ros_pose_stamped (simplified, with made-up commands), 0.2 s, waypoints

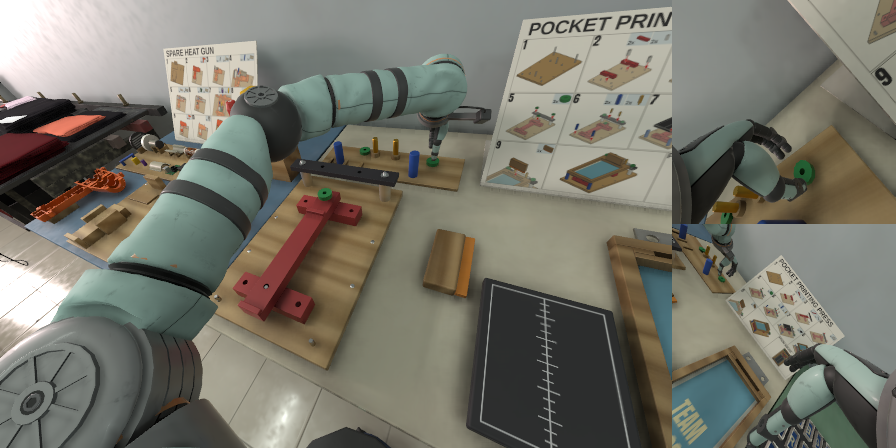R 540 -272 1085, 0 0 -100, 94 34 0, 81, tips 13 -10 103, 18 89 104, 3 90 105. L 743 215 900, 0 0 -100, -94 -35 0, 37, tips 13 -15 104, 20 -64 105, 5 -64 105. Base. Head 36 35. Camera 202 52 1252, 49 49 -72, 57 -81 -16
right_pose: {position: {x: 0.5397, y: -0.2725, z: 1.0848}, orientation: {x: 0.574, y: 0.819, z: 0.001, w: 0.002}}
right_gripper: {position: 0.0806}
right_thumb: {thumb_x: 0.0127, thumb_y: -0.0105, thumb_z: 0.1033}
right_index: {index_x: 0.0178, index_y: 0.0891, index_z: 0.1042}
right_middle: {middle_x: 0.0034, middle_y: 0.0897, middle_z: 0.1052}
left_pose: {position: {x: 0.7431, y: 0.2149, z: 0.9000}, orientation: {x: 0.820, y: -0.572, z: -0.003, w: 0.000}}
left_gripper: {position: 0.0367}
left_thumb: {thumb_x: 0.0129, thumb_y: -0.0149, thumb_z: 0.1042}
left_index: {index_x: 0.0198, index_y: -0.0641, index_z: 0.1052}
left_middle: {middle_x: 0.0052, middle_y: -0.0644, middle_z: 0.1048}
base: {forward: 0.0000, left: 0.0000, turn_left: 0.000}
head: {pan: 0.632, tilt: 0.604}

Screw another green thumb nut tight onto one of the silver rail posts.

right_pose: {position: {x: 0.5397, y: -0.2726, z: 1.0846}, orientation: {x: 0.574, y: 0.819, z: 0.001, w: 0.001}}
right_thumb: {thumb_x: 0.0126, thumb_y: -0.0103, thumb_z: 0.1033}
right_index: {index_x: 0.0178, index_y: 0.0890, index_z: 0.1043}
right_middle: {middle_x: 0.0034, middle_y: 0.0896, middle_z: 0.1053}
left_pose: {position: {x: 0.7427, y: 0.2151, z: 0.8981}, orientation: {x: 0.820, y: -0.572, z: -0.002, w: -0.001}}
left_gripper: {position: 0.0366}
left_thumb: {thumb_x: 0.0130, thumb_y: -0.0146, thumb_z: 0.1042}
left_index: {index_x: 0.0197, index_y: -0.0640, index_z: 0.1059}
left_middle: {middle_x: 0.0052, middle_y: -0.0639, middle_z: 0.1048}
base: {forward: 0.0001, left: 0.0000, turn_left: 0.000}
